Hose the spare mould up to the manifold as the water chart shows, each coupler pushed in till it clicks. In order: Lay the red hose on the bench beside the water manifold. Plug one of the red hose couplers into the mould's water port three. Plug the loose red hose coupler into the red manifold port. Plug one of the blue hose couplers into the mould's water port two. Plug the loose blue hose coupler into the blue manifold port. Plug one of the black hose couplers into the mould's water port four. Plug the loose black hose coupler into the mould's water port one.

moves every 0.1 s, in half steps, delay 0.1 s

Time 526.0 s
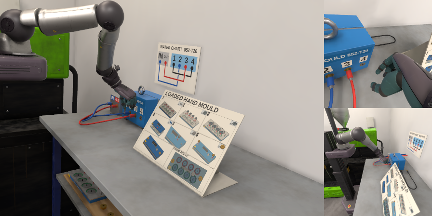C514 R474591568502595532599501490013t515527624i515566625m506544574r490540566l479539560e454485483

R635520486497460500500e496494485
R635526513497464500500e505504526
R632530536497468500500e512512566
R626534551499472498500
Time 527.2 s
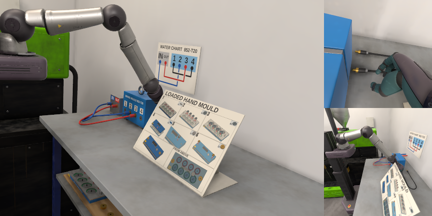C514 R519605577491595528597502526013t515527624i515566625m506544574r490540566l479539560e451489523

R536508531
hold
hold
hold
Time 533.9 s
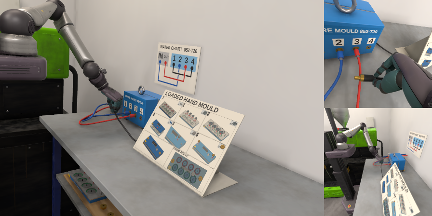C514 R452596570502597524599501485000t513536624i516555626m506545563r490543556l478542551e367482579

R489504486500548503500e491484494
R493506488500548503500i506471485
R502508489500548503500
R510512490502548503500
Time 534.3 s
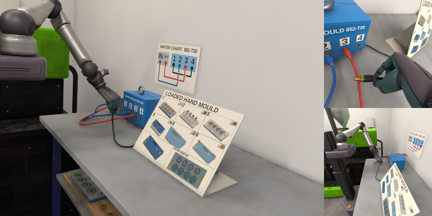C514 R451597568507597523591503459000t513536624i516554626m506545563r490543556l478542551e367479578

R521518494502548503500
R534522499504548502500e576492495
R551530504504548502500e601500491
R566534508506548501500t504521492i504479491m500500499e618504487
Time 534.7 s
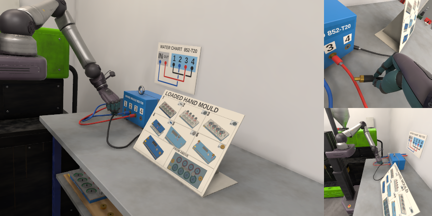C514 R454601568512597522577505437000t513536624i516554626m506545563r490543556l478542551e377478578

R573536510506546501500t503514496i502486495l500500499e626512481
R567532509506542501500e616514478
R546522505e583510480
R524510502503516500500t504515495i503485494
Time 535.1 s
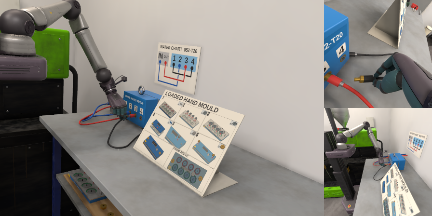C514 R465606570516596521560507420000t512535625i516554626m506545562r490543556l478542550e395479575

hold
hold
hold
hold
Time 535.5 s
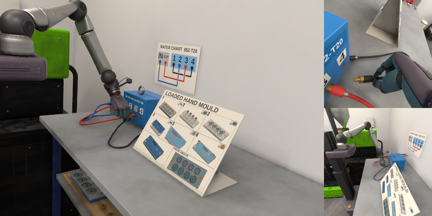C514 R467607570517596521556508417000t513535625i518554626m506545562r490543556l478542550e397479574

hold
R500498497
R503498498
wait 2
R500500497
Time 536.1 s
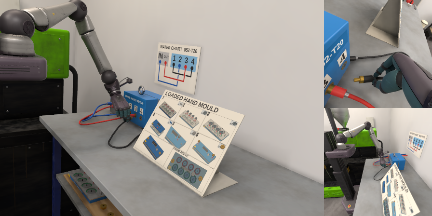C514 R468607570517596521556508417000t513535625i518554626m506545562r490543556l478542550e398479574

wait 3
R512500496
R525500496500502500500e535498486
R536502495500504500500e552498479
R541502494500506500500e561500474
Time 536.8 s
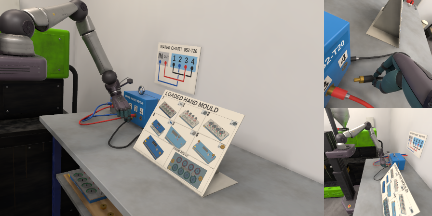C514 R470608570517596520556508417000t513535625i518554626m506545562r490543556l478542550e402480572

R541502494e556502475
R536500495500504500500e549506478
R526500495e534504485
Re518504491
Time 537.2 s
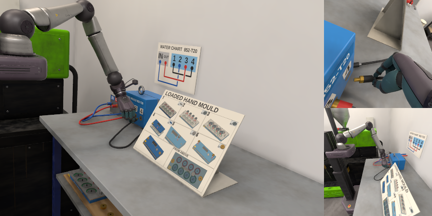C514 R476608570518596520553508416000t513535625i518554626m506545562r490543556l478542550e409480569

hold
hold
hold
hold
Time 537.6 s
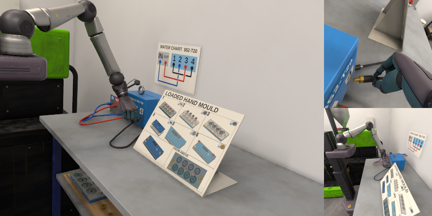C514 R477608569518596520553507416000t513535625i518554626m506545562r490543556l478542550e410480568

R502498503
R507498510e515504494
R510498513e522502489
R511496514e523500488
R502492516500496500500e511496492
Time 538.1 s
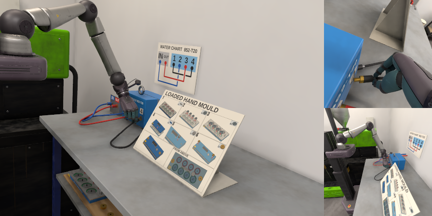C514 R479608571518596520553507416000t513535625i518554626m506545562r490543556l478542550e413480567

R491488522500492500500
R486488525500488500500
R486486528502484499500t504518494i502482493m500500501
R490490523t505521493i503479491l501500501
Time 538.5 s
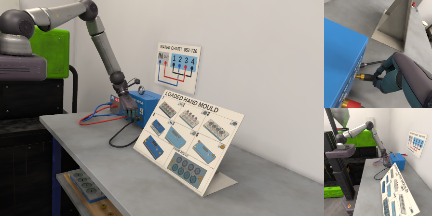C514 R477607574517597520557507418000t512536624i517555626m506545562r490543556l478542550e412479567

Rt505523491i504476489
Rt506526490i505473488
R502496506t506528488i506471486
Rt506529487i506470485
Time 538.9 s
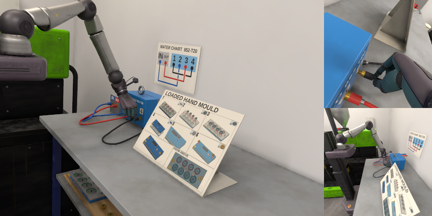C514 R476606575516597520560507420000t512536625i516555626m506545563r490543556l478542551e411478567

Rt506530487i506469485
hold
hold
Rt506531486i506469484
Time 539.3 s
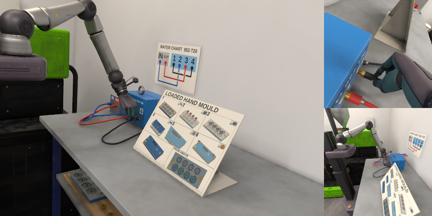C514 R476606575516597520560507420000t512536625i516555626m506545563r490543556l478542551e411478567

Rt507536483i507465481
R508498514t508539480i508462477
R512498523i508461477
R518498527t508540479
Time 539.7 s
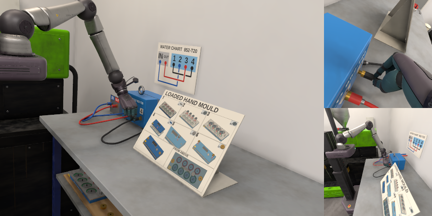C514 R476606576516597520559507420000t512536625i516555626m506545563r490543556l478542551e411478567

R519496528
R523496530
R525496534i509460476
R524496532t510538480
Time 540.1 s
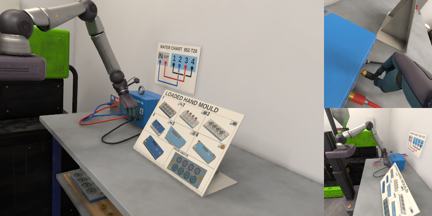C514 R477607577516597519559506419000t509538624i516556627m506545563r490543556l478542551e413480566

hold
hold
hold
hold
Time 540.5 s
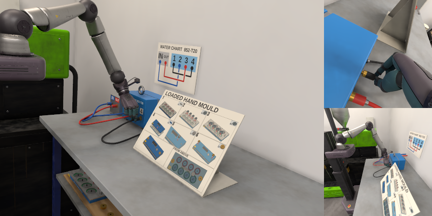C514 R477607577516597519558506419000t509539624i516557627m506545563r490543556l478542551e413480566

hold
hold
R522490536t511541476i510455471
R523486540t512543474i511452468
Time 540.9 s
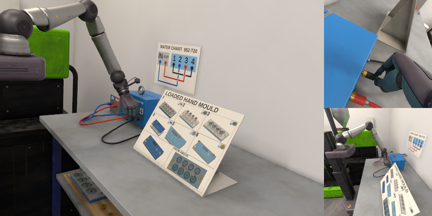C514 R477607577516597518558506419000t509539624i516557627m506545563r490543556l478542551e414480566

R527486542t513543473i512451467
R527488542
hold
Ri512447466
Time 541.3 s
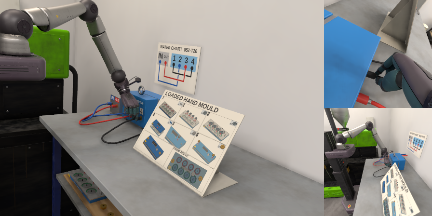C514 R478606579515597518558506419000t507544622i515561628m506545563r490543556l478542551e414480566

hold
hold
hold
hold
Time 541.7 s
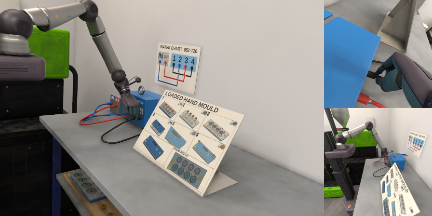C514 R478606579515597518557506418000t507544622i515561628m506545563r490543556l478542551e414480566

hold
hold
hold
hold
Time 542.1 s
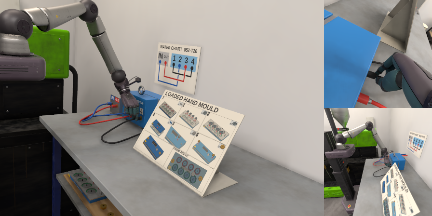C514 R478606579515597518557506418000t507544622i515561628m506545563r490543556l478542551e414480566

hold
R516494521
R507496510
R497498500e479488508
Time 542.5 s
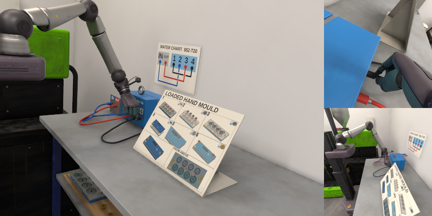C514 R478606579516597519558506419000t508544622i515561628m506545563r490543556l478542551e414479566

R492498493t513539475e477490510
R492498493e482494509
hold
R498498497
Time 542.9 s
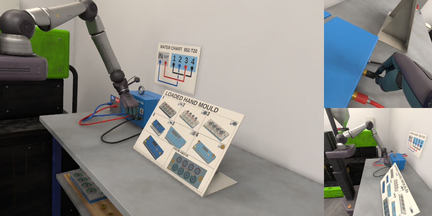C514 R477606578517596521559507420000t508544622i516561627m506545563r490543556l478542551e411478567

R501498502
hold
hold
hold
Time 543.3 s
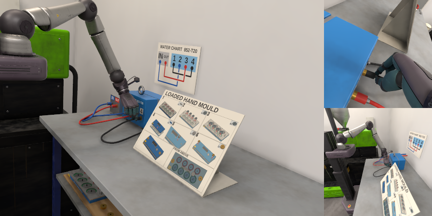C514 R477606578517596521559507420000t508544622i516561627m506545563r490543556l478542551e411478567

hold
hold
hold
hold
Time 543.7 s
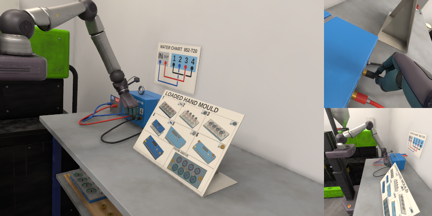C514 R477606578517596521559507420000t508544622i516561627m506545563r490543556l478542551e411478567

hold
hold
hold
hold
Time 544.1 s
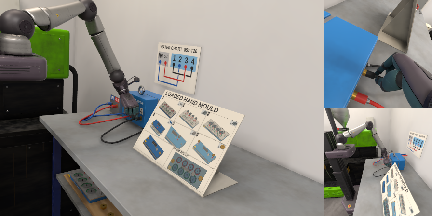C514 R477606578517596521559507420000t508544622i516560627m506545563r490543556l478542551e411478567

Rt513538476i511450468
Rt511530483i509455475m500499501r500500501l500500501
Rt508508496i503479491m500499505r500499502l500500503
Rt507488501i500501497m500499506r500498505l500499505
Rt507484502i500507498m500499509r500498508l501498507
Rt507485502i499509498
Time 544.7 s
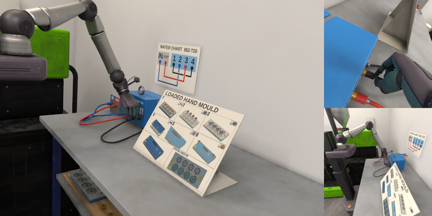C514 R477606578516596521560507420003t514534623i515561625m507544570r490541561l478540556e411478567

R502498499500498500500t503491501i500508499m500499504r500499505l501499503
R500498497t500498500m500500502r500500502
Ri500500501l500499501
Ri500498501
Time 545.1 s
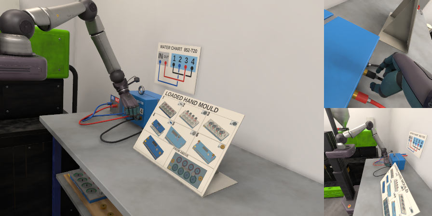C514 R478606579516596521560507421015t516526624i515569624m507543574r490540566l479539559e411478567

hold
hold
R500498497
R497474492
R492446486502496499500
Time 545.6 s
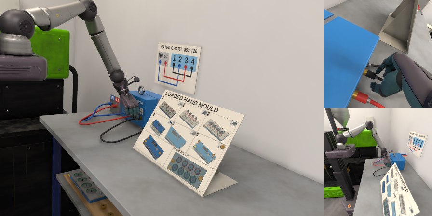C514 R477605579516596521560507421013t515527624i515567625m507543574r490540566l478539560e411478567

R498432477502486496500
R509436468504470495500
R520458463502460493500e464472505
R528478461502452493500e452504526
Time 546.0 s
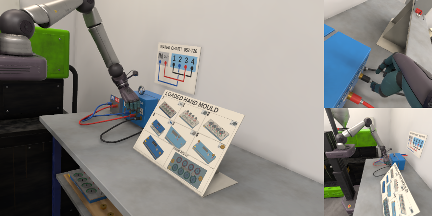C514 R478595575516596524570506429013t515527624i515567625m507543574r490540566l478539560e407469565

R530496463502450493500
R531508462504450492500
R535520464505450494500e389666589
R540528470504450492500e403704573
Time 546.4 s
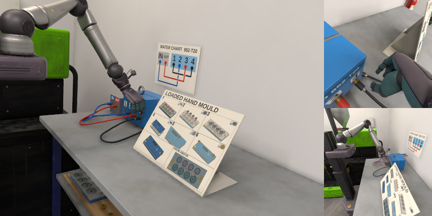C514 R483597569512595529587505450013t515527624i515567625m507543574r490540566l478539560e394482576

R541542484504458492500e446692541
R538560494504470495500e479664516
R526558498e501610502
Re502558499
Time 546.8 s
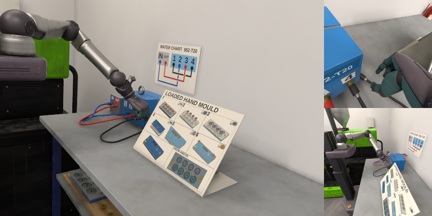C514 R489605567508594533595503468013t515527624i515567625m507543574r490540566l478539560e388508581

R505516496502498499500
hold
hold
hold
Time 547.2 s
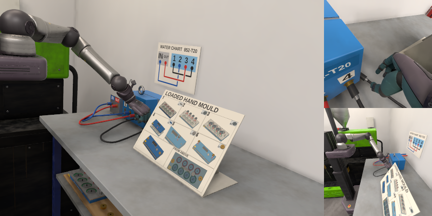C514 R490607567508594533595503469013t515527624i515567625m507543574r490540566l478539560e388512580

R506518508
R509534516499500498500
R511552522
R509558518
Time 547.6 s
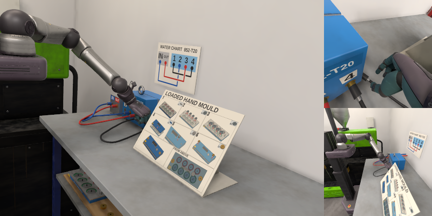C514 R491611570509594533595502469013t515527624i515567625m507543574r490540566l478539560e389515580

R505554514502500499500
R500546507
R500530503
hold
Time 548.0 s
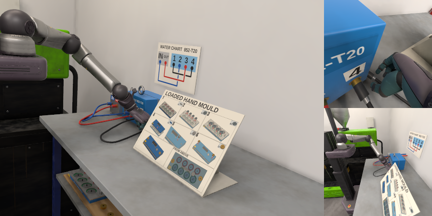C514 R492619572509594533595502469013t515527624i515567625m507543574r490540566l478539560e390521579

hold
Rt500505499i500496499m500500499
Rt501513497i501488497m500500497r500500497l501501498
Rt502520494i503481494l501501497
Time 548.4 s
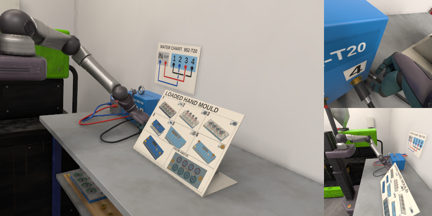C514 R492619572510594533595501469008t516530623i516563624m507543573r490540565l478539559e390521579

Rt501521493i503481493m500500497
R498502497t501521492i503481492m500500497r500500497l501501497
R498502497m500500497
Ri504481492m500500497r500500497l500500498
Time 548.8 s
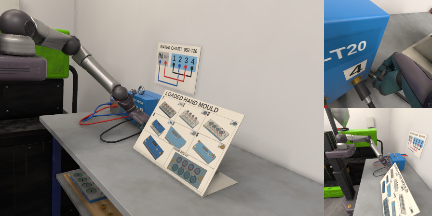C514 R492620572509594533595502468000t516537622i516558623m507544569r490541562l479540556e390522579

Rt502521491i504479491m500500497r500500497l500500498
Rm500500497l500500498
Rm500500497r500501497l500501498
Rt500521491i501478490m500500497l500501498
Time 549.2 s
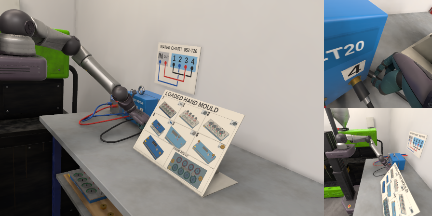C514 R492620572510594533595501468000t517537622i517558624m507544566r490541559l478540553e390522579

Rt501522491m500501498r500501498l500501498
Ri503477490m500501498r500501498
Rl500501499
R496500498r500501499
R485488484500502500500t501523490i503476489r500501499
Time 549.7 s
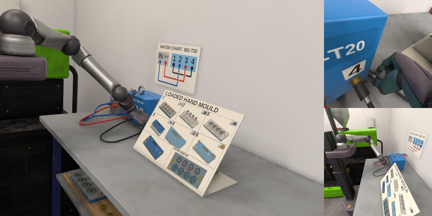C514 R492620572510594533595501468000t517537623i517558624m507545563r490542556l478542551e389522579

R473470468501504502500
R457448452504508499500
R446430448509508498500t501521492i503479491
R436420448510510497500t500513496i502487496
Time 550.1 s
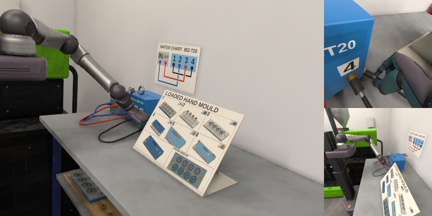C514 R487615567511593534594502466000t517537623i516557624m507545563r490543555l478542551e383520580

R432416456512510496500t500515495i501485494m500501500
R424420475514510495500t499519493i499482492e420450510
R419426496514508495500t500522491i502479490e410444507
R415440527510506497500t501524490i503476489e406442501
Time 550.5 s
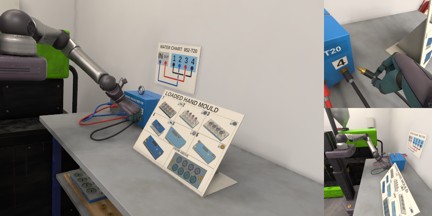C514 R477602562515591539592502461000t517537624i518557625m507545563r490543555l478542551e370513582

R416454551509504498500t501526489i503475488e398454494
R420470570507502500500i502475488e402458489
R422480579506502501500t501523490i503478490
R424488585504504502500t501515495i503485495e422444483
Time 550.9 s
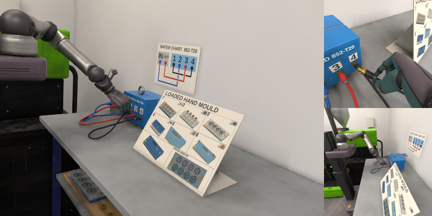C514 R464595570517588543591503459000t516537624i516557625m507545563r490543555l478542551e355505581

R425496587502504503500t500511496i502489496e445430484
R427506590498508504500t500512496e476416485
R431518587496512505500i501488496e514400489
R442534586494522509500e566396495
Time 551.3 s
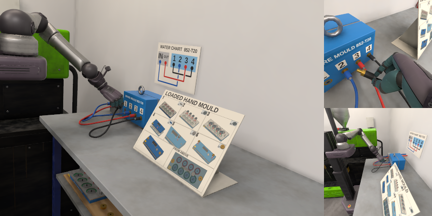C514 R452595584517589543590504456000t516537624i516557625m507545563r490543555l478542551e349493579

R455548579493532510500e612406499
R468556567492538513500
R481552554491536512500
R491534534494526509500
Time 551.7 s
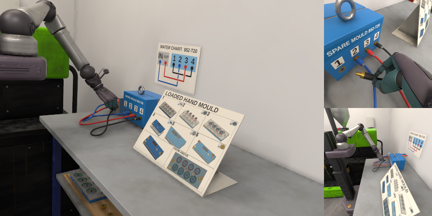C514 R445603596519591537581507441000t515536624i516557625m507545563r490543555l478542551e366482579

hold
hold
hold
Rt502514495i502486495
